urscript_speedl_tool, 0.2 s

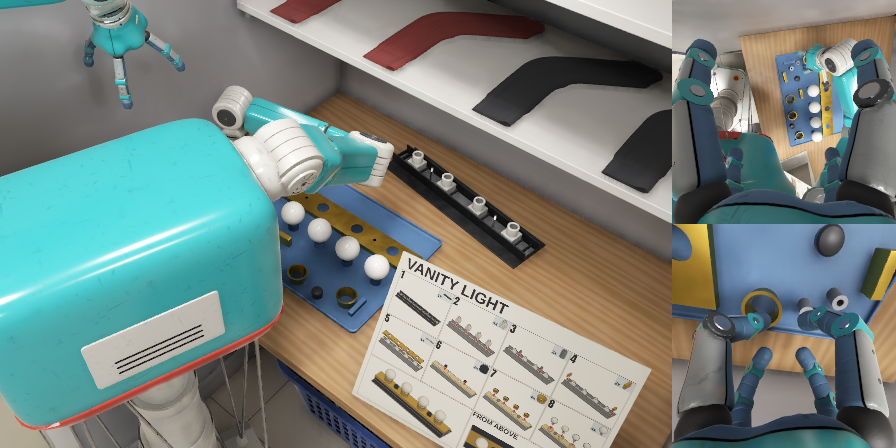R -191 1084 1118, 0 100 -1, -97 0 -26, 36, tips 0 -24 123, 25 0 123, 0 25 123, -25 0 123. L -312 647 943, 0 93 37, 4 -37 93, 126, tips 0 73 123, 73 0 123, 0 -73 123, -73 0 123. Base. Camera 1157, 1 73 68, 100 -2 0

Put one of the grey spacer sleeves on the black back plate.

speedl(in_tool([0.015, 0.110, -0.002, 0.02, -0.01, -0.32]), a=5) # right
rq_move(183) # right
set_thumb([0.000, 0.000, 0.000]) # right
set_index([0.000, 0.000, 0.000]) # right
set_middle([0.000, 0.000, 0.000]) # right
set_ring([0.000, 0.000, 0.000]) # right
speedl(in_tool([0.000, 0.000, 0.000, 0.00, 0.00, 0.00]), a=5) # left
rq_move(0) # left
set_thumb([0.000, 0.000, 0.000]) # left
set_index([0.000, 0.000, 0.000]) # left
set_middle([0.000, 0.000, 0.000]) # left
set_ring([0.000, 0.000, 0.000]) # left
set_base([0.000, 0.000, 0.00])
